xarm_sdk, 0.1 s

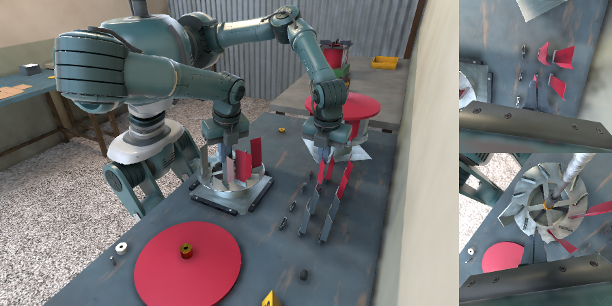R 310 -73 164, -19 10 -98, 58 81 -3, 0. L 540 88 127, -1 20 -98, 100 -9 -3, 0. Base. Camera 663 -596 561, -46 72 -52, 86 51 -6
right.set_servo_cartesian([310.3, -73.4, 164.1, -178.1, -12.5, 144.1])
right.set_gripper_position(2)
left.set_servo_cartesian([540.1, 88.1, 127.1, -178.3, -11.2, 84.7])
left.set_gripper_position(2)
base.move(0.0, 0.0, 0.0)

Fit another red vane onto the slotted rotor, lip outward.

right.set_servo_cartesian([293.4, -77.3, 164.0, -176.9, -12.6, 130.1])
right.set_gripper_position(0)
left.set_servo_cartesian([516.8, 93.1, 145.0, -176.4, -8.2, 66.5])
base.move(-0.2, 0.1, 0.0)
